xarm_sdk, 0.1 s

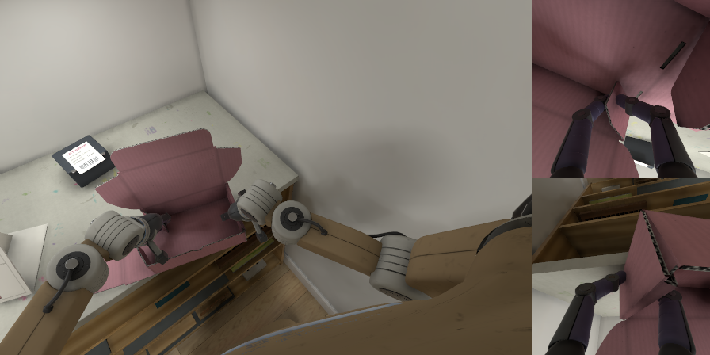R 448 -141 27, 50 4 -86, -1 100 4, 3, tips 0 1 143, 0 20 144. L 495 68 30, 48 -16 -86, -23 93 -30, 0, tips 0 -1 141, 0 -11 148. Base. Head -27 52. Camera 82 -36 654, 55 -28 -79, -46 -89 0
right.set_servo_cartesian([447.9, -140.6, 26.7, 177.6, 30.1, 179.3])
right.set_gripper_position(19)
right.move_thumb(0.0, 1.1, 143.1)
right.move_index(0.0, 20.5, 144.1)
left.set_servo_cartesian([494.7, 67.6, 30.0, -160.8, 24.1, -158.3])
left.set_gripper_position(0)
left.move_thumb(0.0, -0.5, 140.6)
left.move_index(0.0, -11.3, 148.0)
base.move(0.0, 0.0, 0.0)
head.move(-27.2, 51.8)

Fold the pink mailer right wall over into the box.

right.set_servo_cartesian([448.3, -140.1, 25.4, 177.5, 30.0, 179.2])
right.set_gripper_position(0)
right.move_thumb(0.0, 19.3, 132.3)
right.move_index(0.0, 0.6, 136.2)
left.set_servo_cartesian([493.8, 67.9, 25.6, -161.5, 23.8, -158.8])
left.move_thumb(0.0, -9.5, 135.6)
left.move_index(0.0, 12.7, 136.0)
base.move(-0.1, 0.1, 0.0)
